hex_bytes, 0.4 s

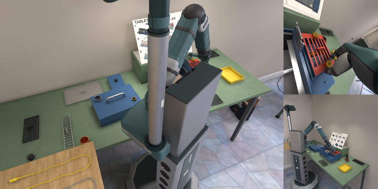R 411 801 1094, 2 100 -1, 59 -1 81, 16, tips 13 25 124, 18 66 126, 7 45 70. Base. Camera 960, -2 69 72, 100 3 0

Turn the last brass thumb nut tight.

800800800800800800FFF7CB89A7FD8457647E9800800800800800800
